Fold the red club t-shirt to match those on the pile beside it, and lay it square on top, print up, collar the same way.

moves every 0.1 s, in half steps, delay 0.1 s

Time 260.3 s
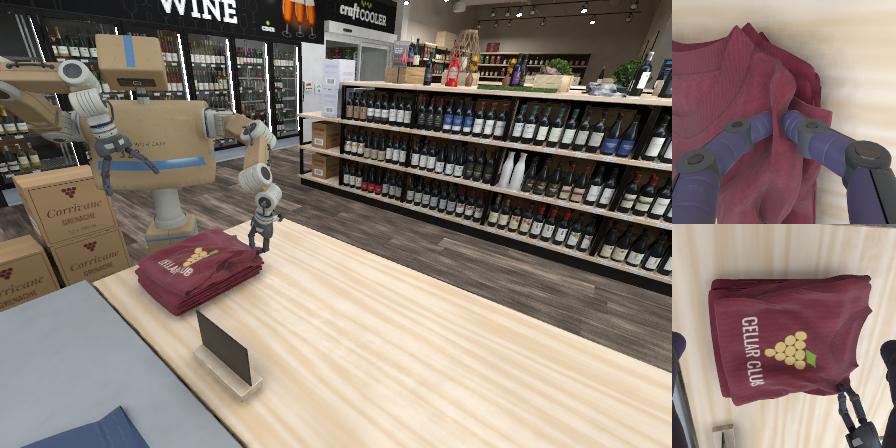C527 R345589483515597518561476576126t500426646i500574647e279518475 L437650483473594522573535442000t500506646i500489648e438559515

hold
hold
L496494502
L498492502t500478485i500537476
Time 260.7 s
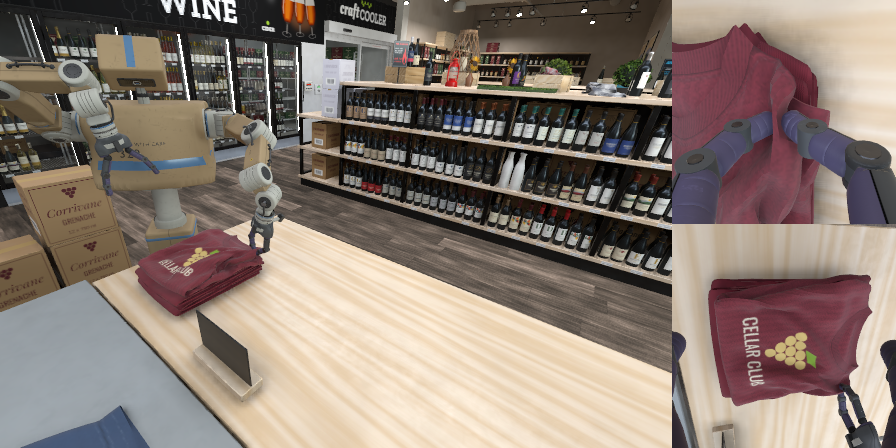C527 R345589483515597518561476576126t500426646i500574647e279518475 L437650482473594521573534441000t500506646i500489648e438559515

Lt500497495i500514491
Lt500515499i500492498
L496494504t500518500i500486499
Lt500519501i500483501
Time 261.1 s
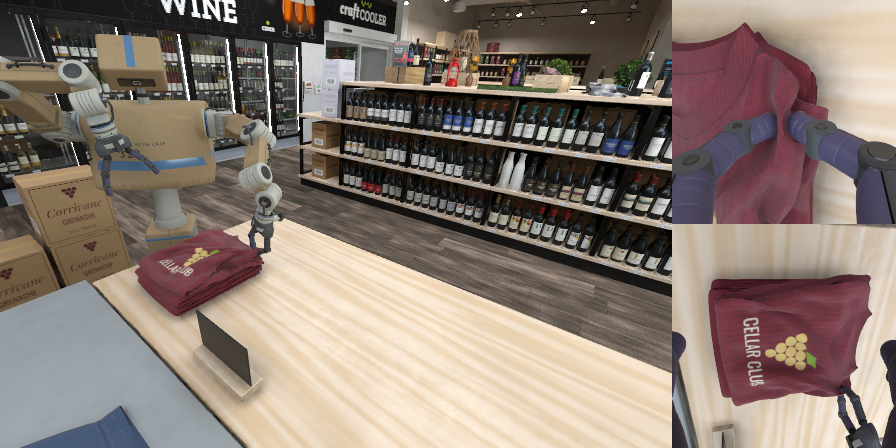C527 R345589483515597518561476576126t500426646i500574647e279518475 L437650482473594521573534441009t500514645i500488645e438559515

L498494504t500508501i500490501
Lt500501500i500497500
Li500501500
L496494502
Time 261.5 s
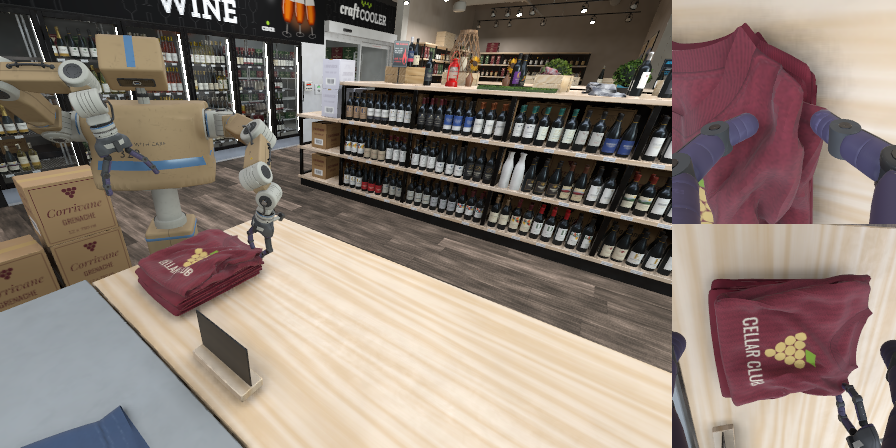C527 R345589483515597518561476576126t500426646i500574647e279518475 L437649482473594521573534441033t500525646i500475646e438559515

L498490502
L498486502498500498500
L498484504
L498480504498500498500
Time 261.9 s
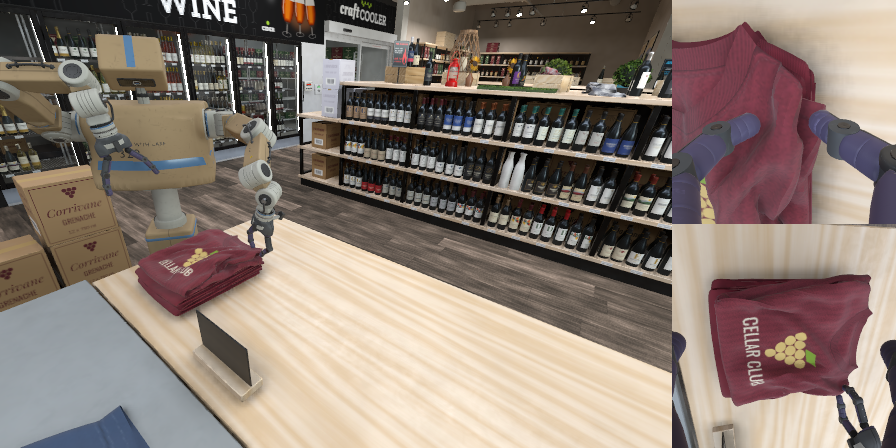C527 R345589483515597518561476576126t500426646i500574647e279518475 L438648482474594521574533441032t500525646i500476646e438558515

L500480502496500496500
L500480502
L500480502498500498500
L498478502498500496500
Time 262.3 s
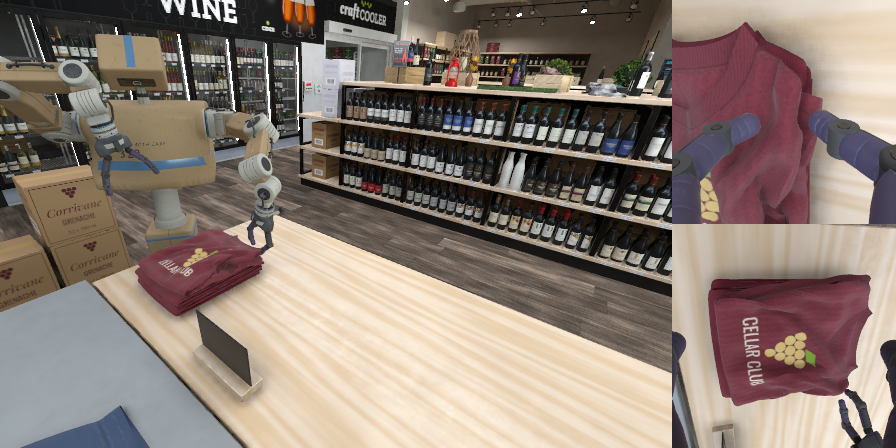C527 R345589483515597518561476576126t500426646i500574647e279518475 L438644481476595519574531441032t500525646i500476646e440555517

L492474501495500492500
L488468499491500487500
L486466499489500487500
L484464499487500487500
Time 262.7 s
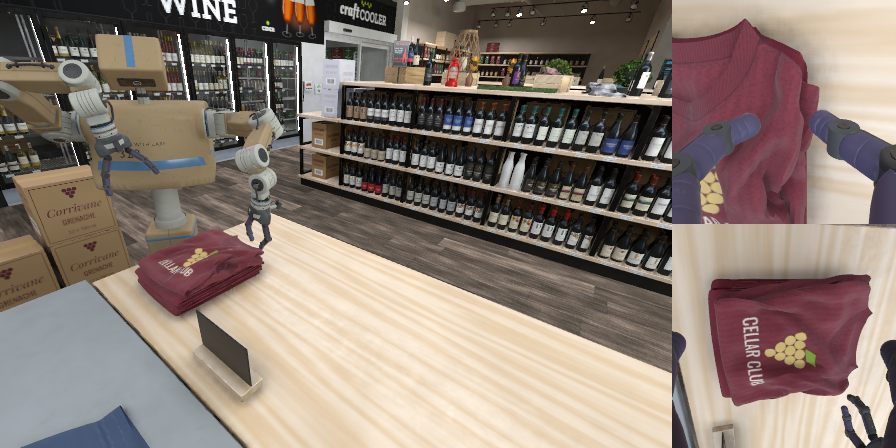C527 R345589483515597518561476576126t500426646i500574647e278518475 L437638480484598513576521439032t500525646i500476646e445549522

L484464499487500485500
L486468499489500487500e505472512
L490480499493500491500
hold
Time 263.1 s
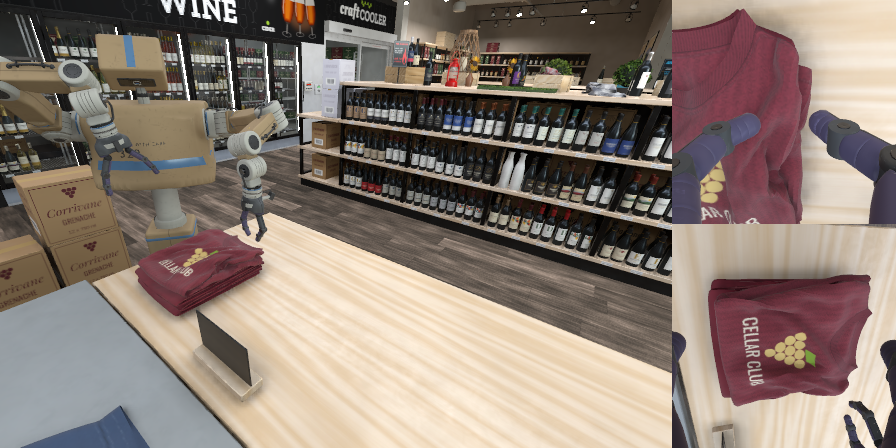C527 R345589483515597518561476576126t500426646i500574647e278518475 L435633479493600505578509438032t500525646i500476646e447543526

L498496502
hold
L498496502
hold
B496501504
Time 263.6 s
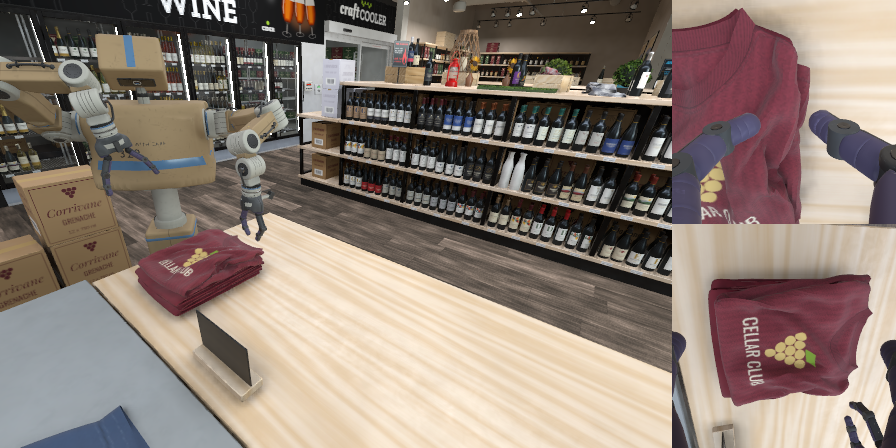C527 R345589483515597518561476576126t500426646i500574647e279518475 L435633479493600505578509438032t500525646i500476646e447543526

B486502516
B472504532
B458505547
B449506557
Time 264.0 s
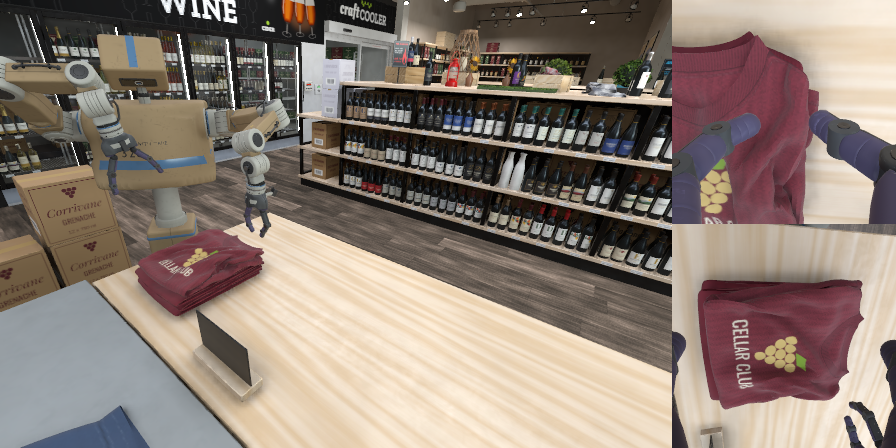C527 R348589489514597519557476579126t500426646i500574647e282518479 L438633490493600505581509442032t500525646i500476646e448543539

B443506564
B444506562
B448506557
B457505549
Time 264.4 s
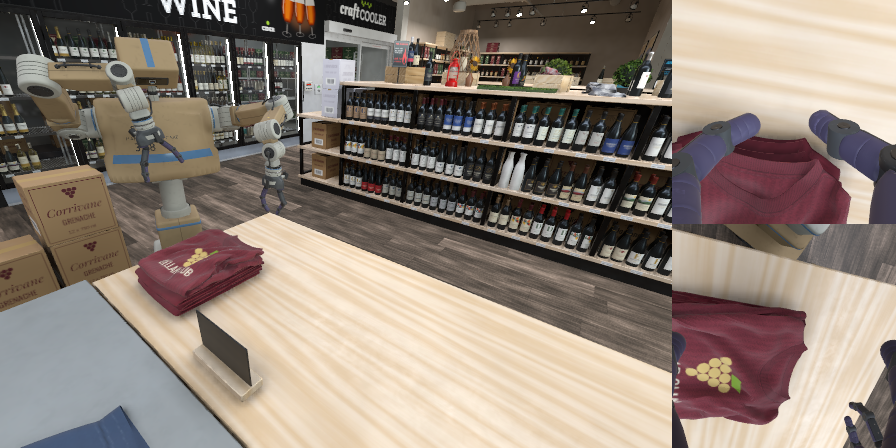C527 R355589522510597521540477589126t500426646i500574647e293518499 L443632541492600503591509459032t500525646i500476646e442543593

B470504535
B485502517
hold
hold
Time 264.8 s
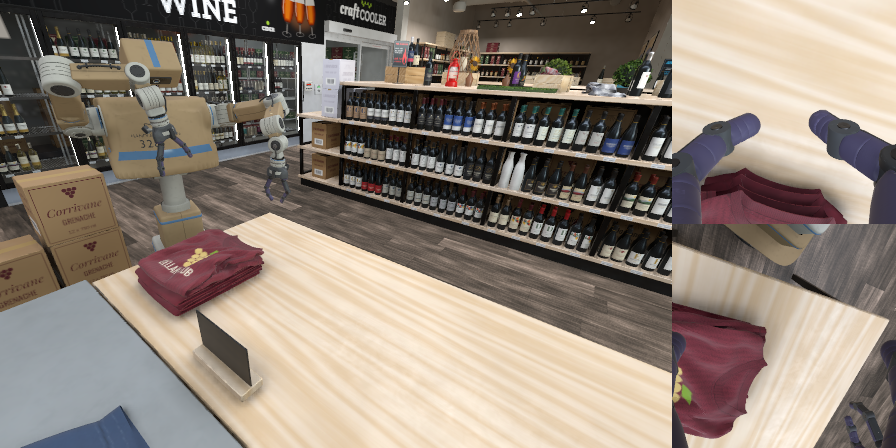C527 R356589535509597522532477592126t500426646i500574647e296518505 L443632561492600502594508467032t500525646i500476646e438543608

hold
hold
R496514504494502496500t500503500i500496500
R498532494489506489500t500512500i500488500 L496496502
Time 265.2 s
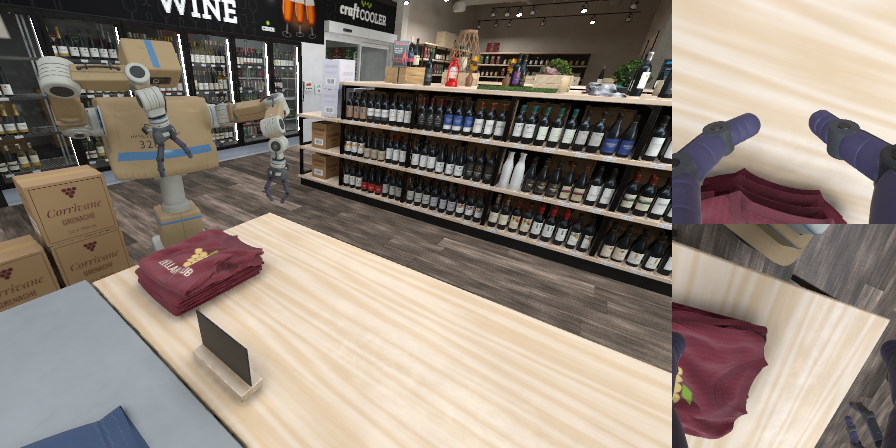C527 R356589534508597522532476592126t500426646i500574647e296518505 L443633560492600503594509467032t500525646i500476646e439543609

R499540490489506487500t500512500
R497538490489506489500t500510500i500490499
R498538494487506489500t500507500i500490500
R498538496487506487500t500505500i500489500
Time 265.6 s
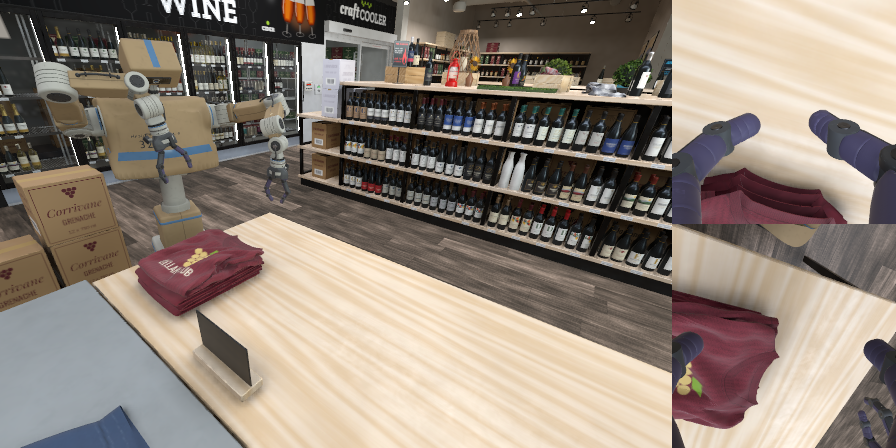C527 R357597532517598514535481592106t500439646i500561647e295522501 L443633560492600503594509467032t500525646i500476646e439543608

R498538496487506487500t500505500i500489500
R498538494489506487500t500506500i500489500
R499540492489506487500t500507500i500489500
R499540492487506489500t500508500i500489500
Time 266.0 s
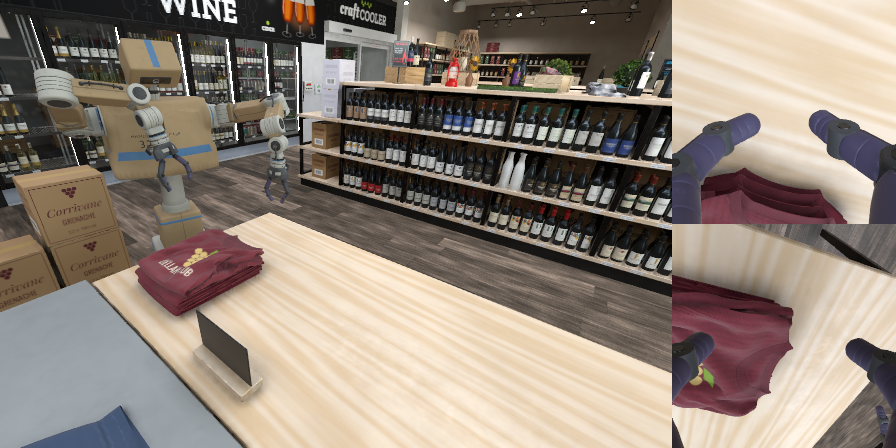C527 R358607530527596503538487592083t500447646i500547647e296527499 L443633560492600502594509467032t500525646i500476646e439543608

R499538492487506489500t500508500i500488500
R499540492487506487500t500508500i500489500
R498538494487506487500t500508500i500495500e516518501
R497540494487506489500t500507500i500496500
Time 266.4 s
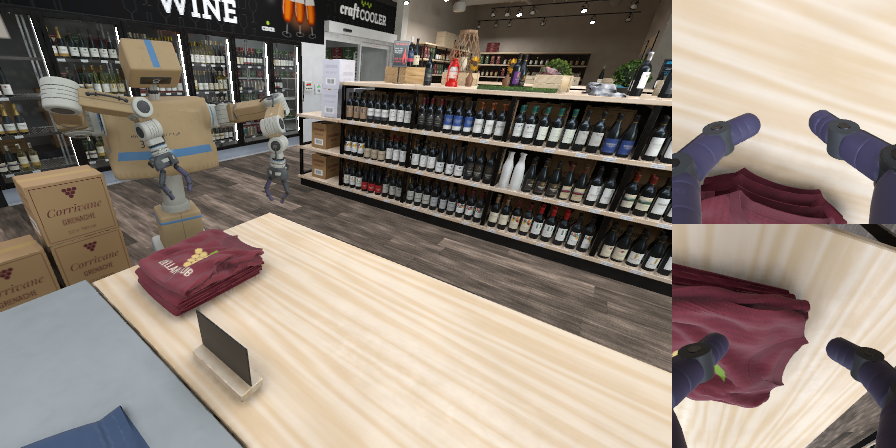C527 R359615528534594494540491591062t500456646i500535647e298531498 L443633560492600502594509467032t500525646i500476646e439543608

R498538494487506489500t500507500i500499500
R498540494487506487500t500507499i500486497
R499540492489506487500t500504500i500498500
R499540492489506487500t500506499i500493499
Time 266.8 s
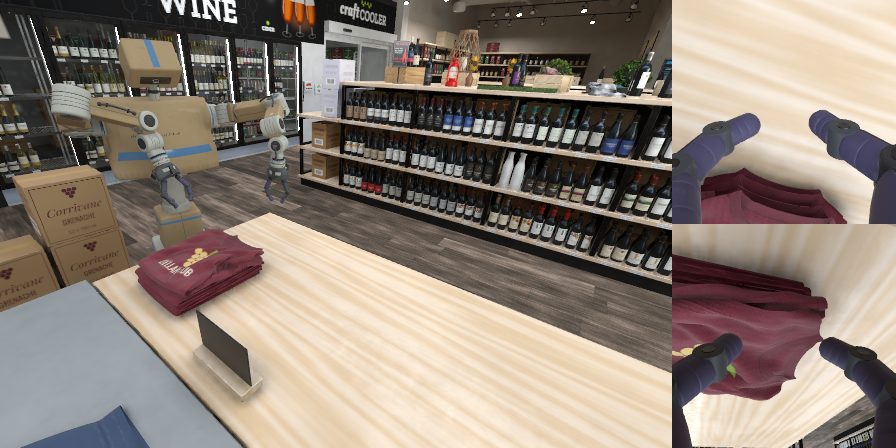C527 R359626526543589482544497590044t500466646i500526646e305538500 L443633560492600502594509467032t500525646i500476646e439543608

R498538494487506489500t500502500i500505501
R500536494487506487500
R502532496489504485500
R504530498491502485500
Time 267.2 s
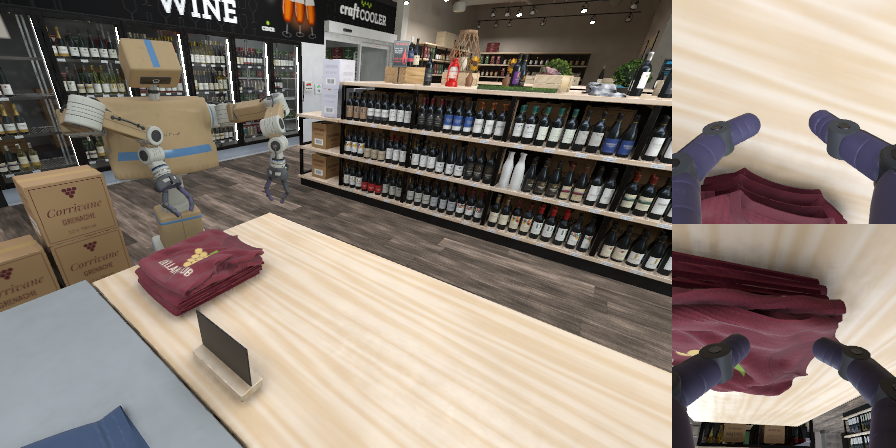C527 R360633524548584474548500588043t500469646i500528646e310543503 L443633560492600502594509467032t500525646i500476646e439543608

R504528500491500485500
R504528498491500485500e517536511
R506530498491500483500e515538513
R506528500491500483500e513546509
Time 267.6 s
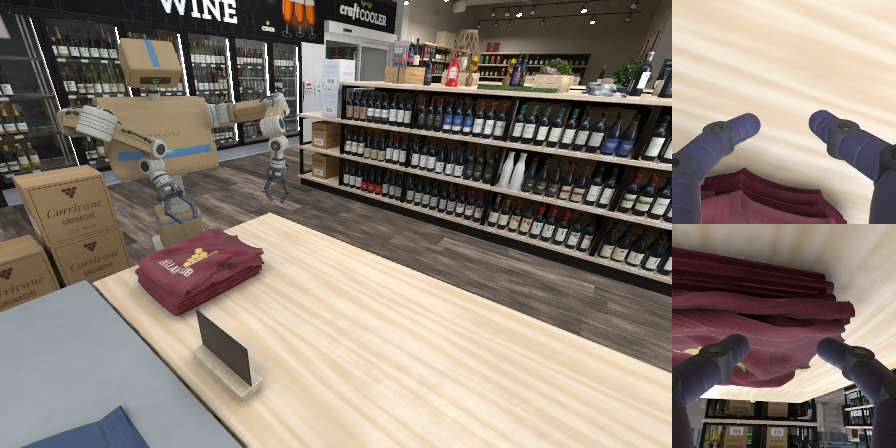C527 R362640523557576468548500588045t500469646i500530647e314551506 L443633560492600502594509467032t500525646i500476646e439543608

R504526500491500485500e506554500
R504528498491500485500e492564495
R504530498491500485500e487564491
R506530500491500483500e488554495
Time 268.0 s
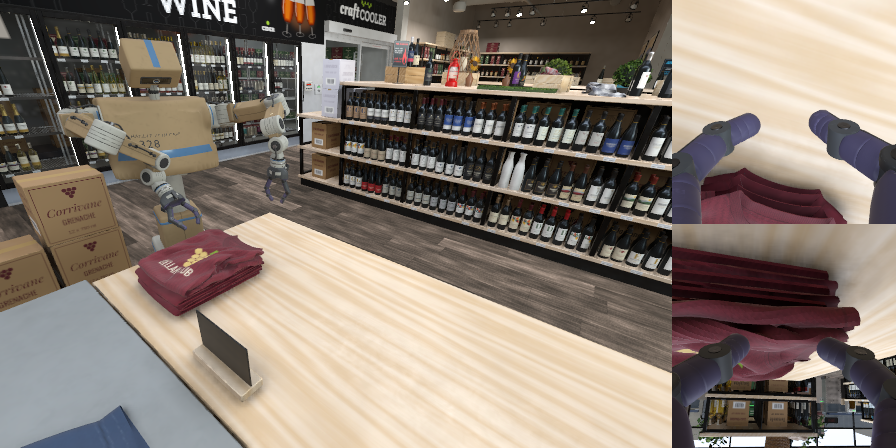C527 R364647523565567464548500588045t500469646i500530647e315563507 L443633560492600502594509467032t500525646i500476646e439543608

R506528500491500483500e496534504
R504524500491500485500e509516513
R500512502e513500513
Re509492507 L498498502
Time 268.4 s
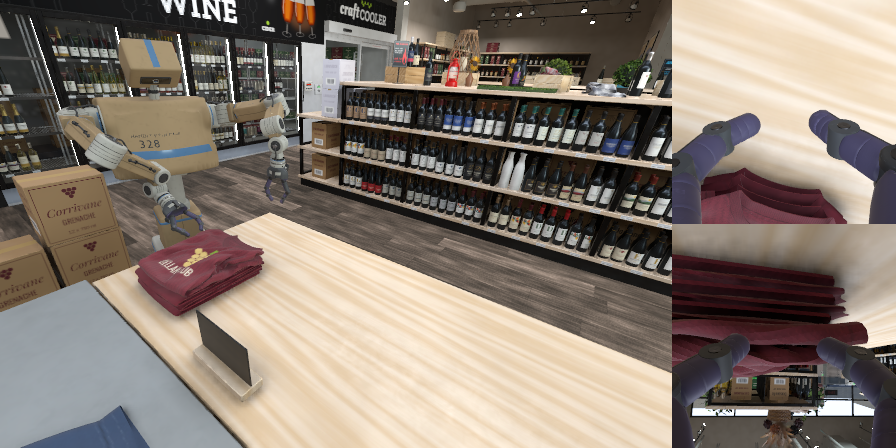C527 R367653522572557460549501587045t500469646i500530647e314573507 L443633560492600502594509467032t500525646i500476646e439543608

R496496502500498498500
hold
hold
R498496502
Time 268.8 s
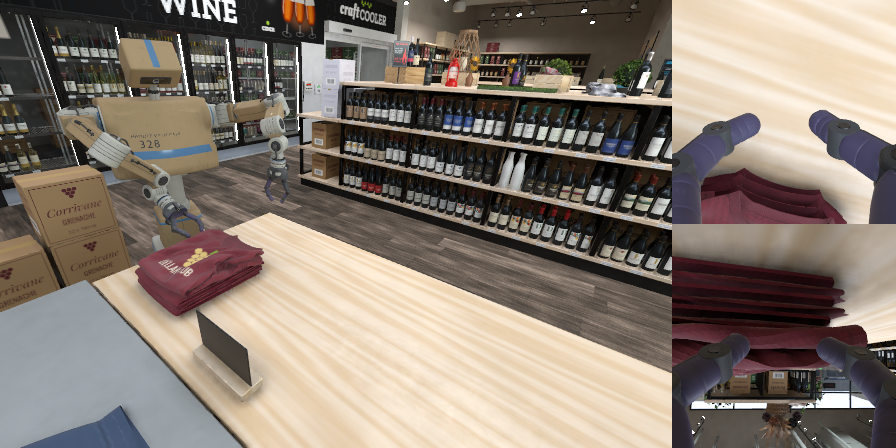C527 R367654522573556460548500588045t500469646i500530647e315572509 L443633560492600502594509467032t500525646i500476646e439543608

R502496500e498492498
R504496496e500486500
R504496494
R506496495
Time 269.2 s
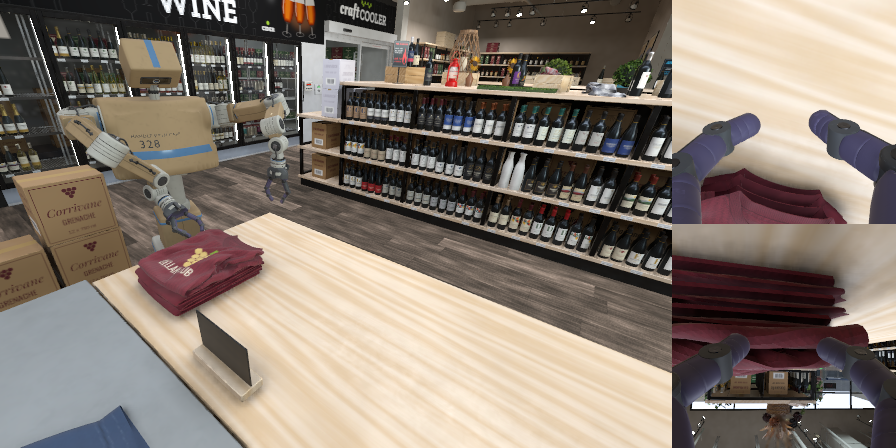C527 R367654521573556460548500588045t500469646i500530647e315571508 L443633560492600503594509467032t500525646i500476646e439543608

R506496497
R506496495
R506498495e502488500
R506496495e498490496
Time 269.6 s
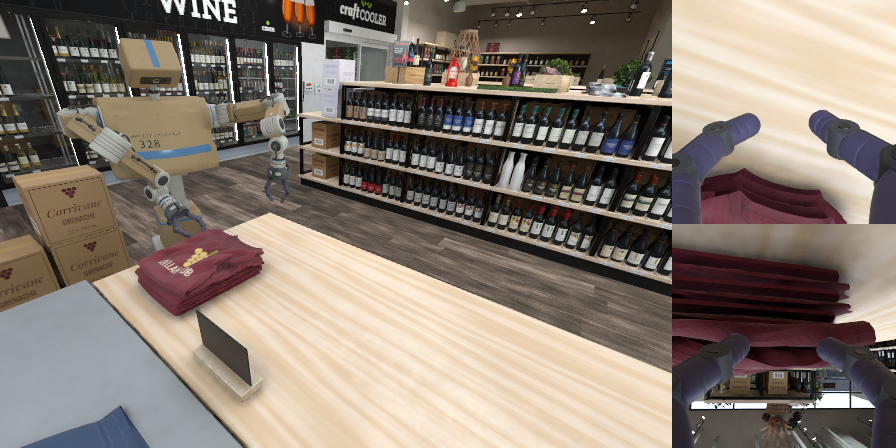C527 R369654520573556460548500588045t500469646i500530647e317568509 L443633560492600502594509467032t500525646i500476646e439543608

R506496495502502500500e502490500
R506496495e506488504
R506496497500500500500e504490502
R504496496e504490502
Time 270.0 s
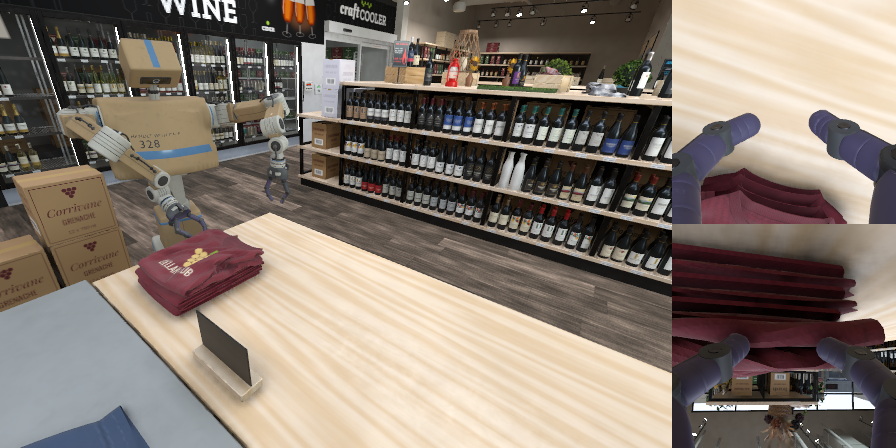C527 R372654518572556460549500587045t500469646i500530647e317567509 L443633560492600503594509467032t500525646i500476646e439543608

R504496494e502490500
R506496495e502490500
R506498495e504492502
R506498495e502494500
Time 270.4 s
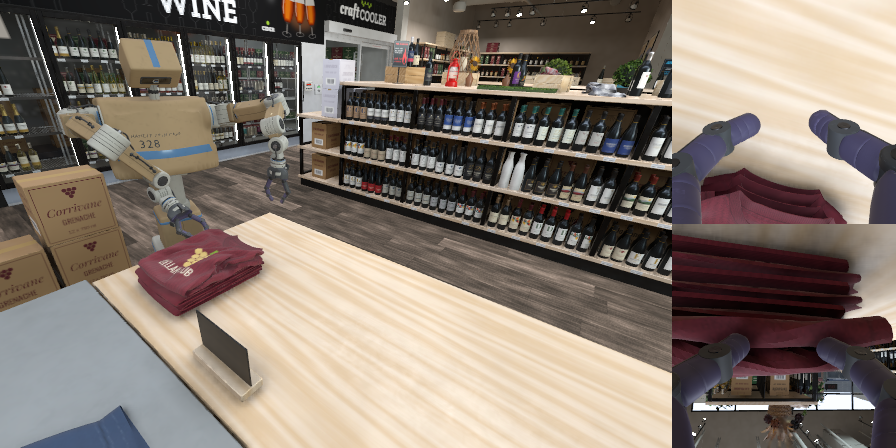C527 R373654517572556460548500587045t500469646i500530647e317566509 L443633560492600502594509467032t500525646i500476646e439543608

R506498495e500496500
R506498495e500496500
R506500495e498500500
R506500495e496502498
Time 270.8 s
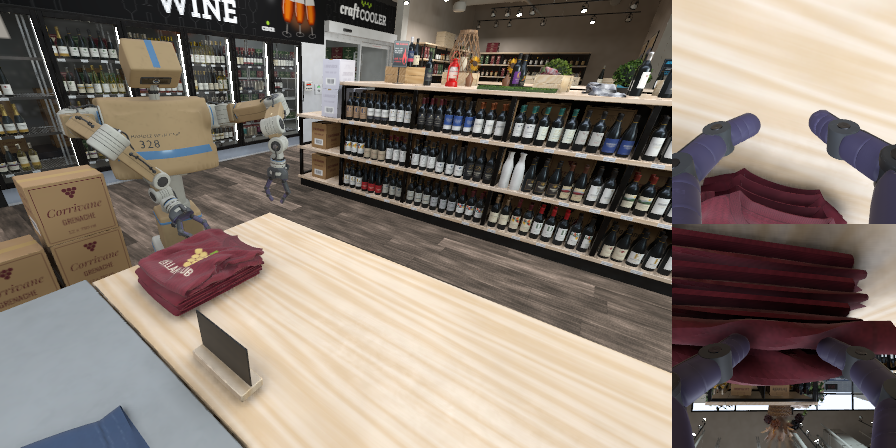C527 R376654515572556460549500587045t500469646i500530647e316565508 L443633560492600502594509467032t500525646i500476646e439543608

R506500497e496502496
R506500497e496504500
R506502495t500500501e498502498
R506502495i500501500e496504496
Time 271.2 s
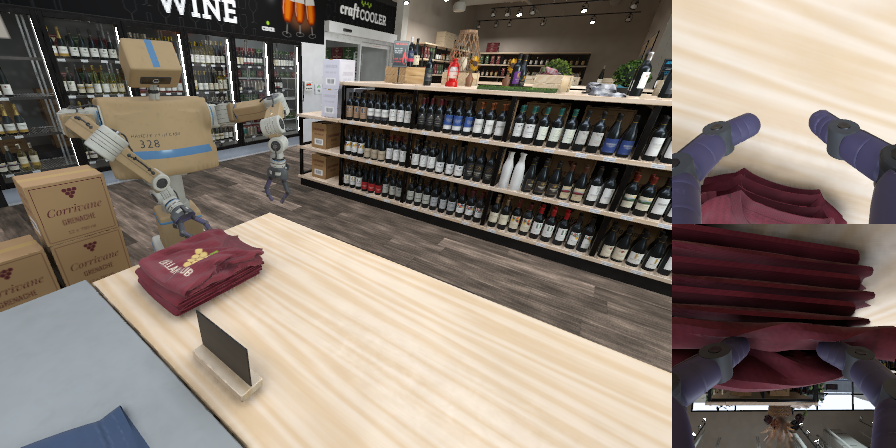C527 R378655514572556460549500587044t500469646i500530647e315566507 L443633560492600502594509467032t500525646i500476646e439543608

R506500495e498500496
R506500495e498502498
R507500493e496502496
R507500493t500499500e494506496
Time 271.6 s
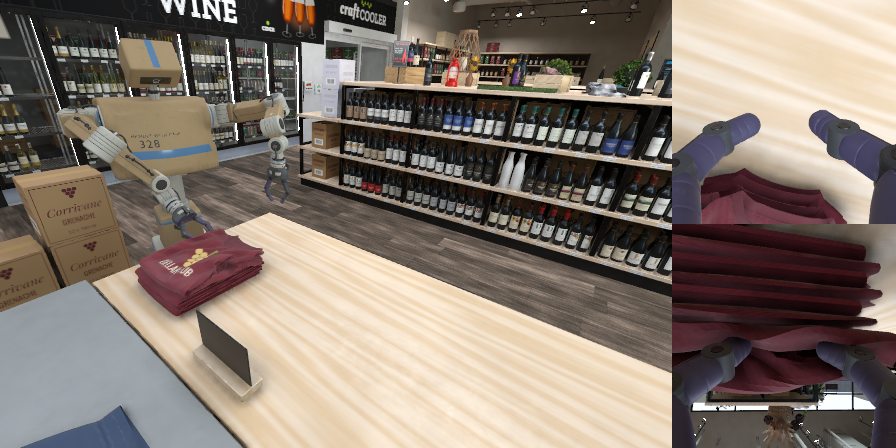C527 R379655513572556460549500587043t500470646i500530646e314567506 L443633560492600502594509467032t500525646i500476646e439543608

R506500495e496504496
R504500496i500502501
hold
Rt500498500
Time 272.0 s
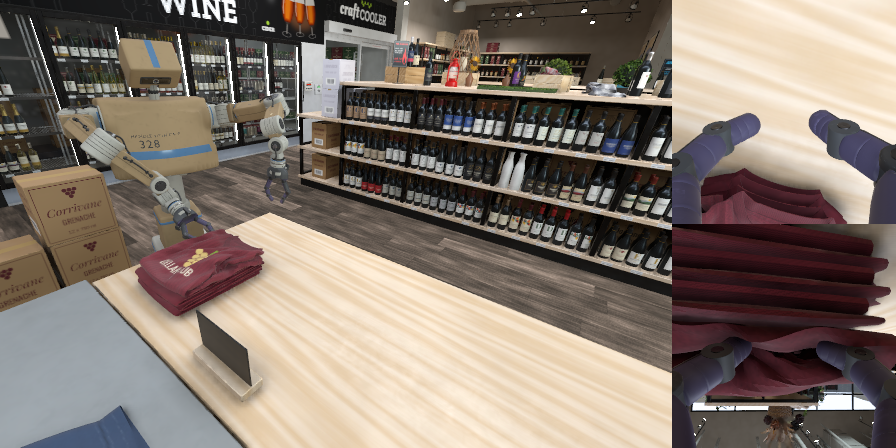C527 R381655512572556460549500587043t500470646i500530646e313568505 L443633560492600502594509467032t500525646i500476646e439543608

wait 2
R502500498t500498500
R504500494i500503500e494506496
R507498493e493506493
R507500493t500498501e494506496
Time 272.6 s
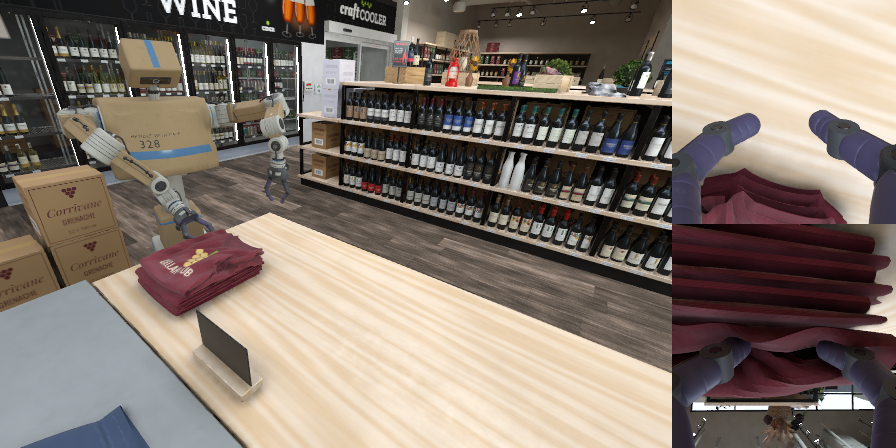C527 R381655512572556460549500587044t500470645i500530647e313568505 L443633560492600502594509467032t500525646i500476646e439543608

R507500493t500497501e496502496
R507498493e494506496
R507500493i500502501e495504494
R507500493e494506496
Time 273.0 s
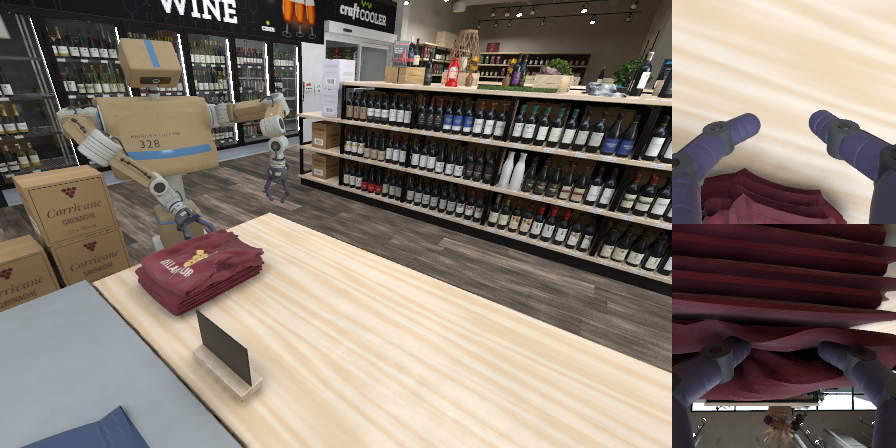C527 R383655510572556460549500587045t500469646i500531646e311570504 L443633560492600502594509467032t500525646i500476646e439543608

R507500493e493506493
R507500493t500497501e494508496
R507500493e494508496
R507500493e494504496
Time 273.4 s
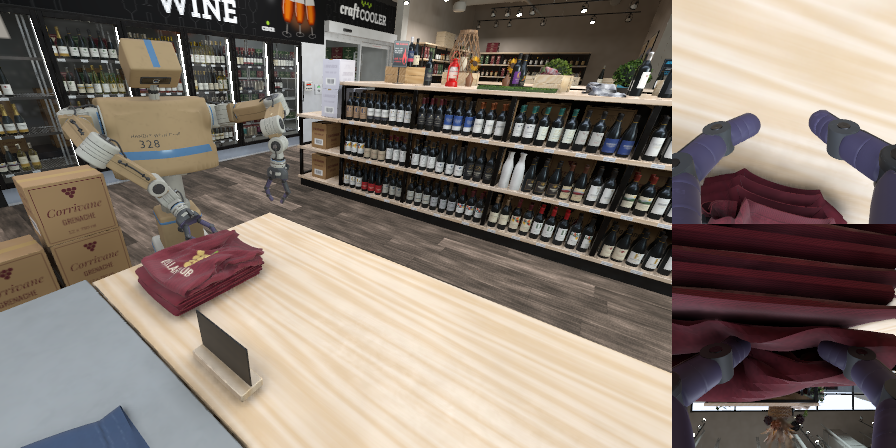C527 R385655509572556460549500587045t500469646i500531647e310571502 L443633560492600502594509467032t500525646i500476646e439543608

R505500492e492508495
R505500492e492508495
R504500494t500497501e496506498
hold
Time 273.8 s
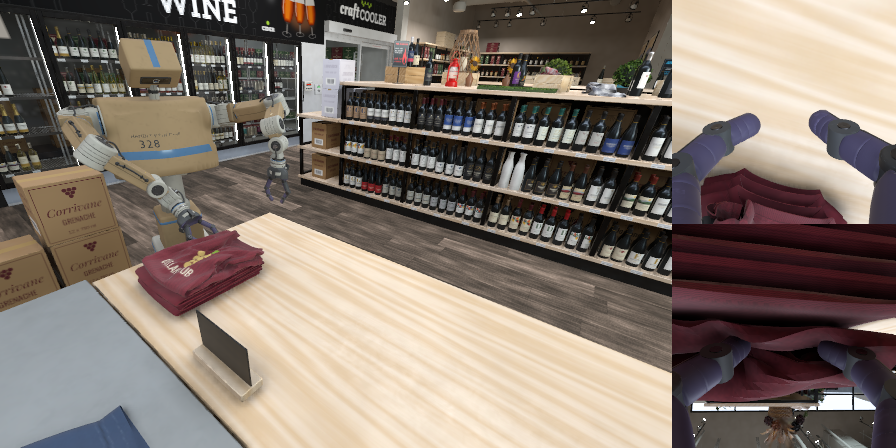C527 R387655507572556460548500587045t500469646i500531647e308573501 L443633560492600502594509467032t500525646i500476646e439543608

Ri500501501
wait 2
Ri500502500
Rt500497500
R496502500
R494502500502498500500e492506495
R492502503e489510493
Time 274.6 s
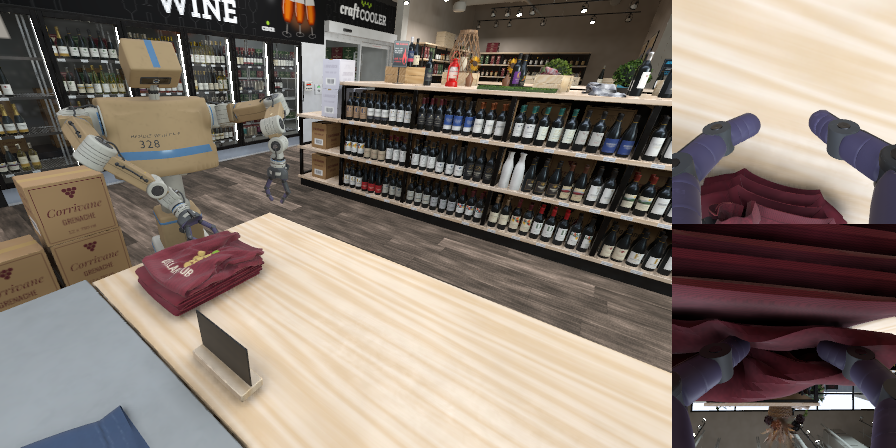C527 R387655507573556460549500587045t500469646i500530647e308573501 L443633560492600502594509467032t500525646i500476646e439543608

R490500505e490512495
R489500507500500500500e494508498
R489500507
R489500507
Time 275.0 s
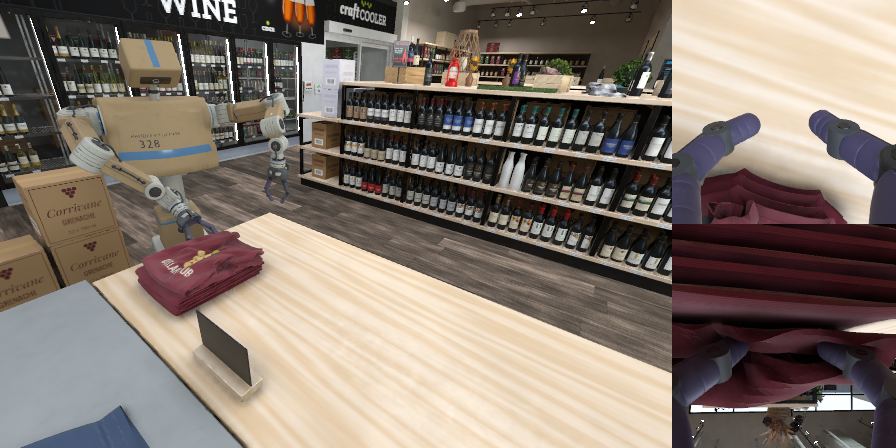C527 R385656508573556461548500588047t500467646i500531647e306574500 L443633560492600503594509467032t500525646i500476646e439543608

R489498509t500500501
R489498509t500502499i500497499
R489498507t500507499i500491498
R489498507t500510497i500485496
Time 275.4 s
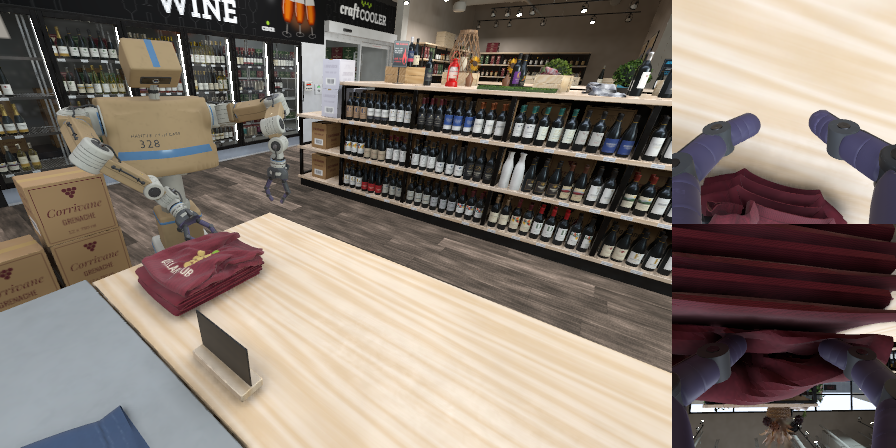C527 R384656509573556461548500588047t500467647i500531647e306575500 L443633560492600503594509467032t500525646i500476646e439543608

R489498507t500507499i500490498
R489498507i500495500
R490496505
R492496503t500501501i500501502
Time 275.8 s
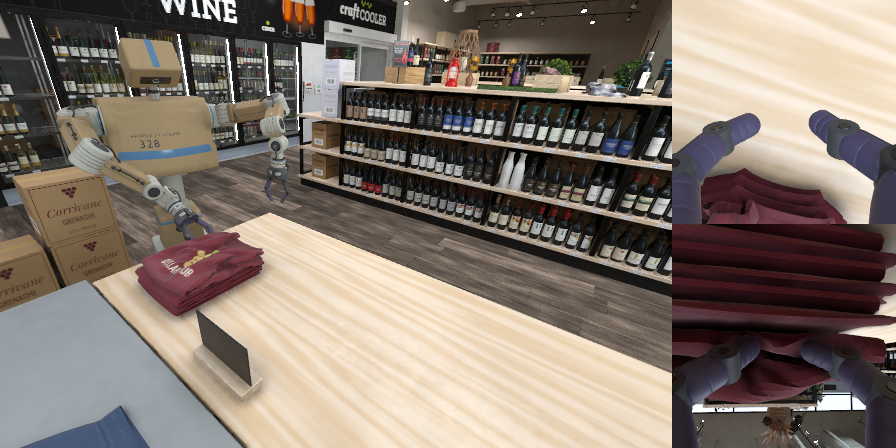C527 R382656511573556461548499588026t500476645i500519644e306575500 L443633560492600503594509467032t500525646i500476646e439543608

hold
R498498502i500501501
hold
hold
hold
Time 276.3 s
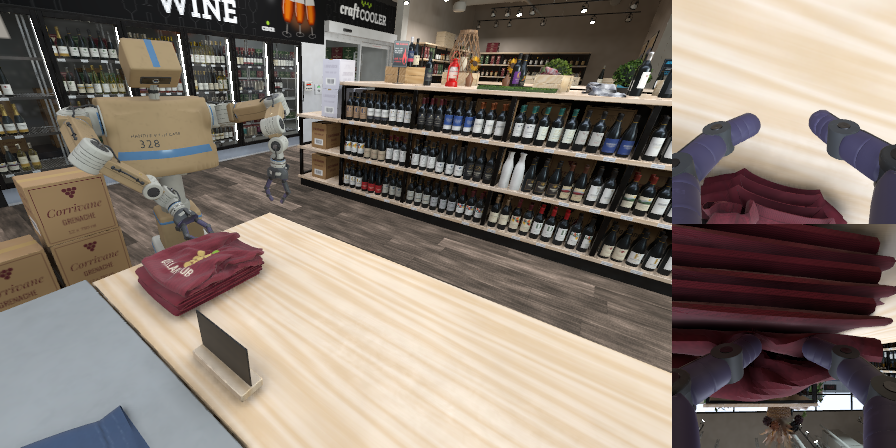C527 R381656511573556461548500588027t500477646i500520646e305575499 L443633560492600502594509467032t500525646i500476646e439543608

R494494503
R490490505
R490488505498500500500
R489488507t500492501i500510501
R489488507
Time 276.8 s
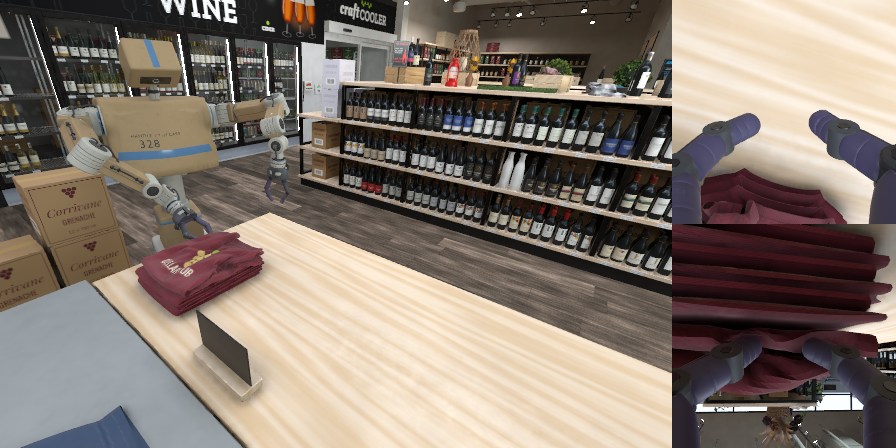C527 R380654512573556460548500588027t500477646i500520646e305574499 L443633560492600503594509467032t500525646i500476646e439543608

R488486505t500494500
R484478505504502504500i500504500
R482470505505502508500
R478466504507502509500
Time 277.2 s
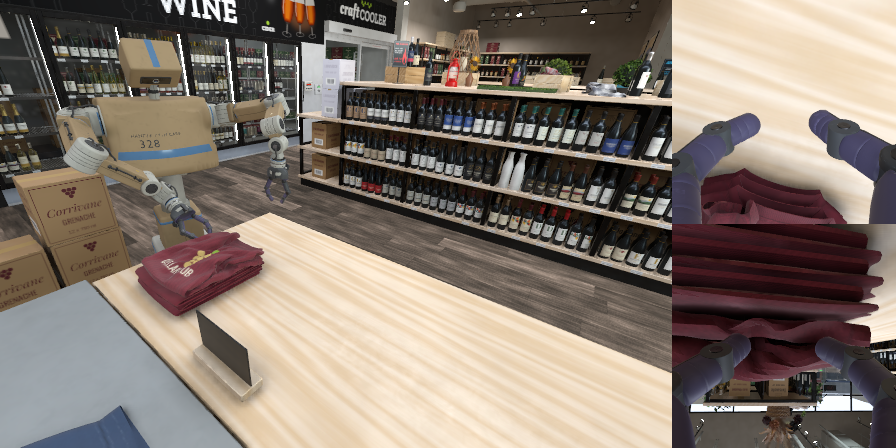C527 R377651513571558461549500587044t500469646i500530647e300576495 L443633560492600502594509467032t500525646i500476646e439543608

R480468502507502509500
R486478499
hold
R498496502500500500500
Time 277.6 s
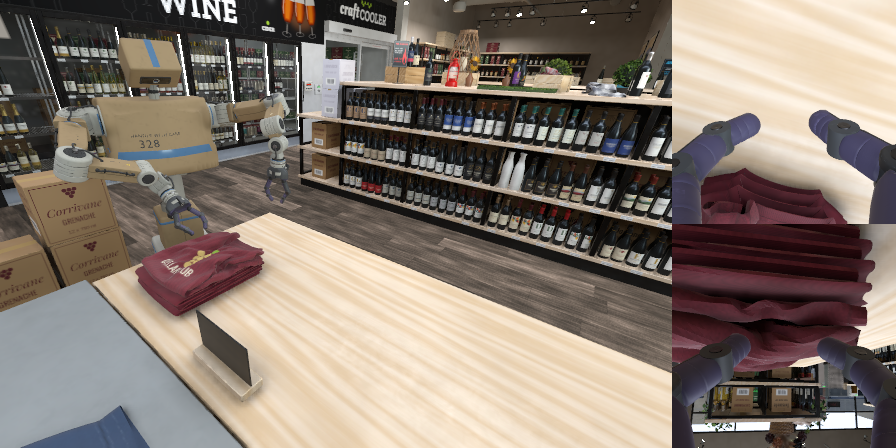C527 R374646514568563463549499587044t500469646i500530647e294580493 L443633560492600503594509467032t500525646i500476646e439543608

hold
hold
R490484501504502504500t500494500i500506500e496510502
R484470503507502509500t500482500i500518500 L494496500
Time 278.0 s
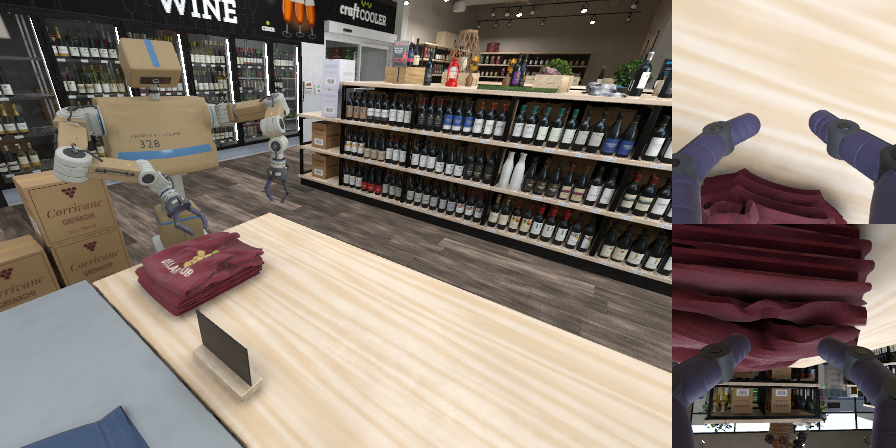C527 R374645514567565463549499587047t500468646i500531647e293581493 L443633560492600503594509467032t500525646i500476646e439543608

R480464502507502511500t500472500i500529500 L483496489500502498500
R478464500507502511500t500465500i500535500e516494505 L472496478498506498500
R479464492509502511500t500475500i500527499e517462493 L466494471498506498500
R479464484511502511500i500516499e505442484 L466494471500506498500
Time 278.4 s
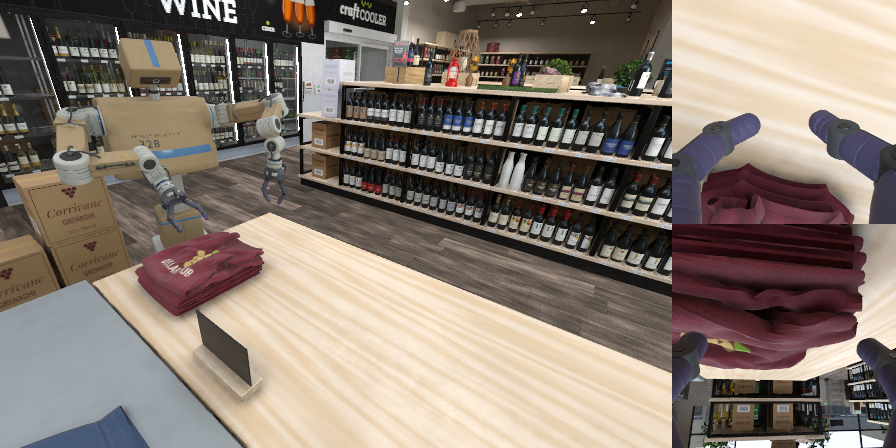C527 R370638513562572467550496587121t500430647i500568648e294580493 L439632556493600502593507464032t500525646i500476646e437543605

R480462480513502513500t500494499i500506499e496434480 L464496471500506498500
R480462480513502513500e490432479 L464496471498506500500
R479462482511502511500t500499500e486434481 L466496473498506500500
R479462482511500511500e479436482 L468496473498506498500
